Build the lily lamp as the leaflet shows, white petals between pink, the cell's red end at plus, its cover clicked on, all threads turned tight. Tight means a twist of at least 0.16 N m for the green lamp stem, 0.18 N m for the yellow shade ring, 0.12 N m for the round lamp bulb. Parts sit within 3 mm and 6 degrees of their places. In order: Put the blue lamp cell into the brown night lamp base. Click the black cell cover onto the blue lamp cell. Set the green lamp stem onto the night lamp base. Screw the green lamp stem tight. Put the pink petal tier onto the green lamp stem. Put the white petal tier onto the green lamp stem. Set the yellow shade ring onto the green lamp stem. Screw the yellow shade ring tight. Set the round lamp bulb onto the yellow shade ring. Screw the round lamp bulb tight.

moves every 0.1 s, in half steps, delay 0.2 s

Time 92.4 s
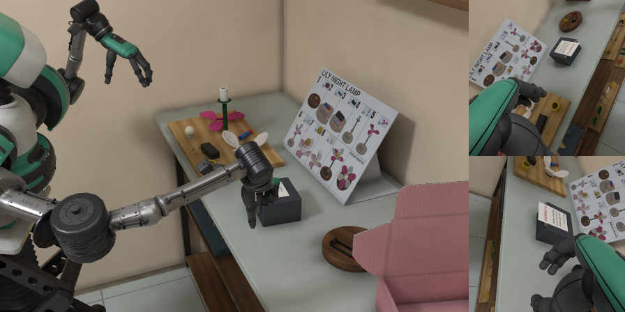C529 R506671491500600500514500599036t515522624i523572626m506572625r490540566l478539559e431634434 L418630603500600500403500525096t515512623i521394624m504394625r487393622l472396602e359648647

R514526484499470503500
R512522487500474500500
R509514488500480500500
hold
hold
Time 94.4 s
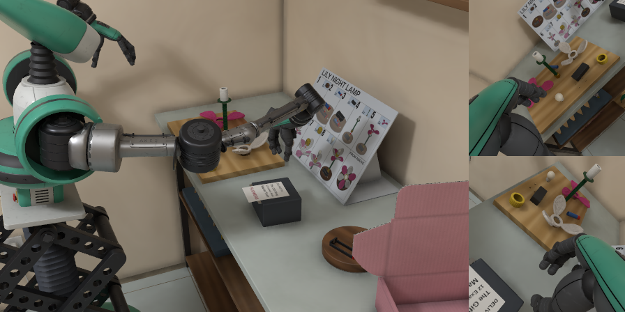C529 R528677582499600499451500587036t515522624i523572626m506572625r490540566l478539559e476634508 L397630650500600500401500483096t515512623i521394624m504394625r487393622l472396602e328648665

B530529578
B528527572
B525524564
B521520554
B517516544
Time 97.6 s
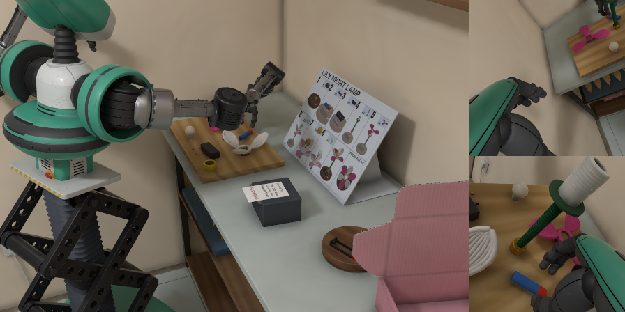C529 R504696668500600500421500561036t515522624i523572626m506572625r490540566l478539559e490644582 L361630683500600500416500446096t515512623i521394624m504394625r487393622l472396602e289648670

R500532500
R500528500e498504505
R498522501
R499512498
hold
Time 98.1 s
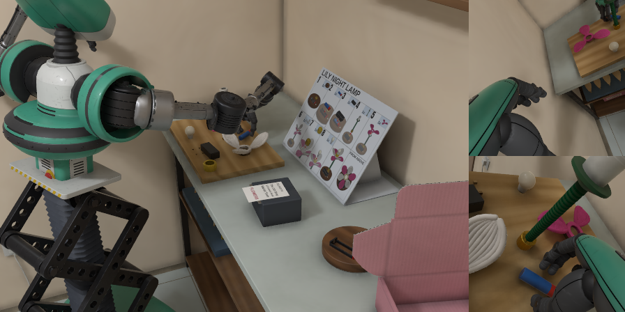C529 R503704668500600500420500561036t515522624i523572626m506572625r490540566l478539559e489647582 L361630683500600500416500446096t515512623i521394624m504394625r487393622l472396602e289648670

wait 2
R500500500t500504500i500497500m500497500
Rt500506500i500494500m500495500
Rt500506500m500495500
Rt500505500i500494500m500495500
Rt500505500i500494500m500495500
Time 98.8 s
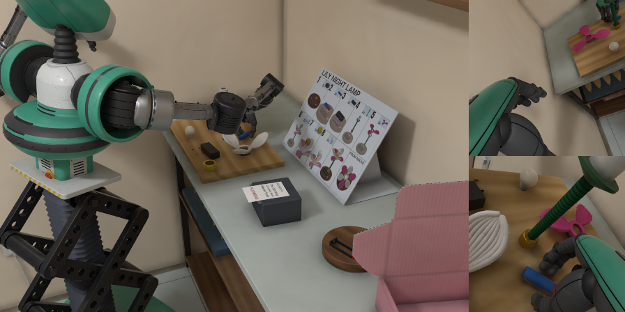C529 R503705668500600500421500561031t515524625i523569626m506570626r490540566l478539559e489648582 L361630683500600500416500446096t515512623i521394624m504394625r487393622l472396602e289648670

Rt500504500i500494500m500495500
Rt500504500i500494500m500495500
Rt500505500i500494500m500495500
Rt499500500i500499500m500495500
Rt500503499i500497499m500499499
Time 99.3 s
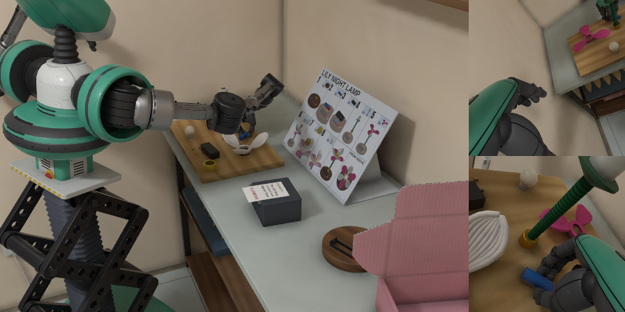C529 R503705668500600500421500561016t515531625i523561626m506562626r490540566l478539559e489648582 L361630683500600500416500446096t515512623i521394624m504394625r487393622l472396602e289648670

Rt500509497i499495498m500497498r500500499l501500499
Rt501515495i499492497m500496497r500500497l501500497
R500498500t501517495i499491497m500494497
R500484500t502516495m500493497r500500497
R503468497500502500500r500500497l501501498
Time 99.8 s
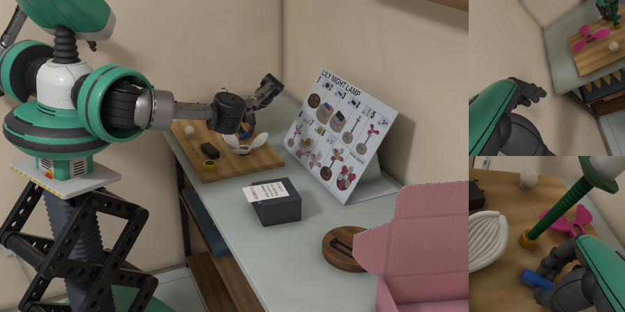C529 R503705668500600500421500561014t515532624i524559626m506561625r490540565l479539558e489648582 L361630683500600500416500446096t515512623i521394624m504394625r487393622l472396602e289648670

R508444482500514500500l501501498
R512428464500528500500
R518414444500542500500r500500497l500500498
R521408435500548500500
R522404432500552500500e525460393
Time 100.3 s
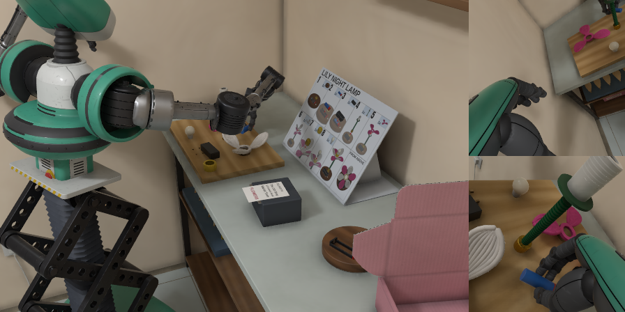C529 R505695664501600500426501568013t515532624i525559626m507561625r490540561l479540555e493645574 L361630683500600500416500446096t515512623i521394624m504394625r487393622l472396602e289648670

R523402434501552502500t503515495r500501498l500501498e517454400
R523402434501552502500
R525404434498552501500
R525402434498552501500i498491497r500501499l500501499
R523404434500552500500
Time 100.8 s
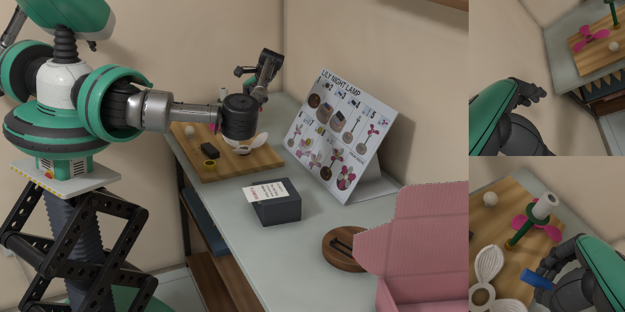C529 R511669646500600500466500594013t516532624i525559626m507560625r490541557l478541552e499634544 L361630683500600500416500446096t515512623i521394624m504394625r487393622l472396602e289648670

R523402434500552500500
R522404432498552501500r499501499
R525406429498552501500
R528412424500550500500
R531424416500546500500
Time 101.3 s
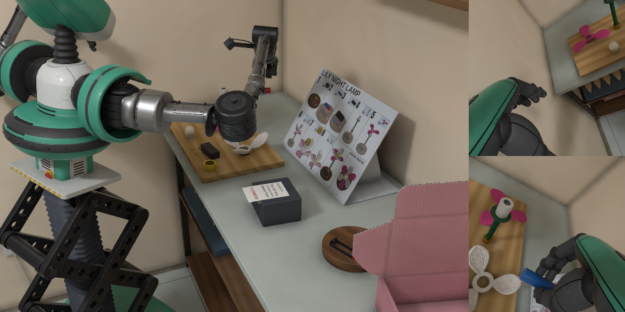C529 R516647631500600500506500600013t516532624i524559626m507560625r490542557l478542551e496627531 L361630683500600500416500446096t515512623i521394624m504394625r487393622l472396602e289648670

R534436407500544500500
R535454398498538501500
R537470391498532501500
R538486388498526501500
R540494388498524501500
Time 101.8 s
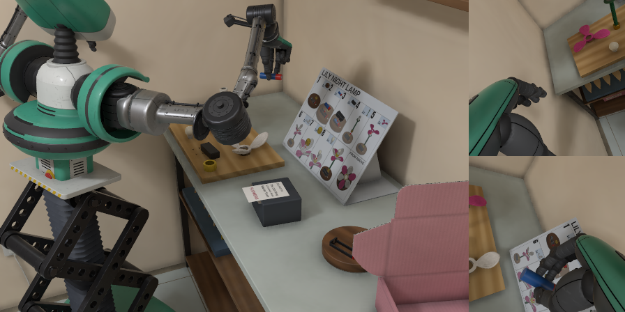C529 R523630609500600501545499589013t516532624i524559626m507560625r490542556l478542551e491623518 L361630683500600500416500446096t515512623i521394624m504394625r487393622l472396602e289648670

R540498388498522501500
R540500388500522500500
R540500388500522500500e454506449
R540502388500520500500
R538510388498518501500
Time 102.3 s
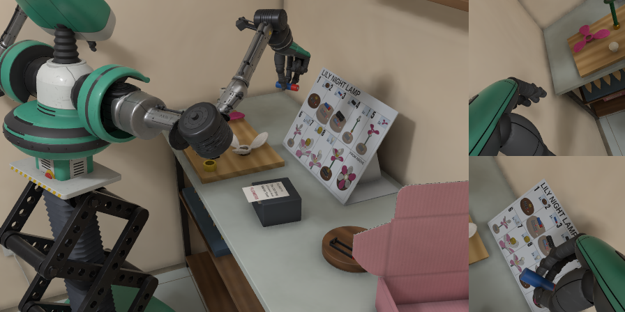C529 R533628581500600500563500578013t516532624i524559626m507560625r490542556l478542551e479622501 L361630683500600500416500446096t515512623i521394624m504394625r487393622l472396602e289648670

R539522390498518501500
R537534395498516501500
R536548400500512500500e457510469
R532564407499506498500
R531576414
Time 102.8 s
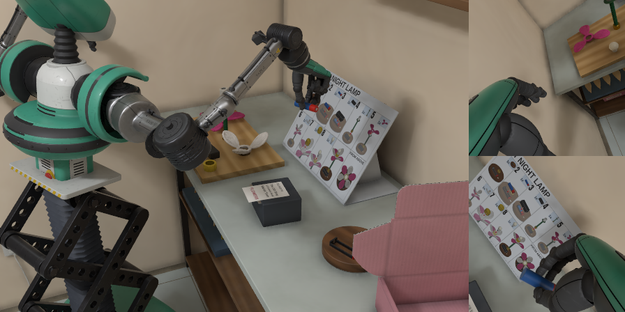C529 R542632553499600500574500567013t516532624i524559626m507560625r490542556l478542551e468624491 L361630683500600500416500446096t515512623i521394624m504394625r487393622l472396602e289648670

R528582420
R525584423500502500500
R526586425
R526588425500500500500
R528586424e497520499
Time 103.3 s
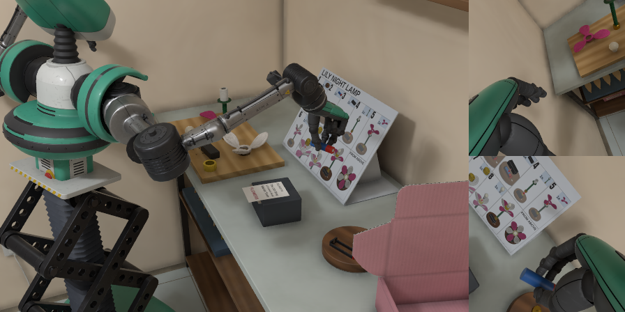C529 R550650531500600500576500564013t516532624i524559626m507560625r490542556l478542551e458626485 L361630683500600500416500446096t515512623i521394624m504394625r487393622l472396602e289648670

R527586422
R526586425
R525584427
R522578437
R518572449t503515496m499494498r500501500
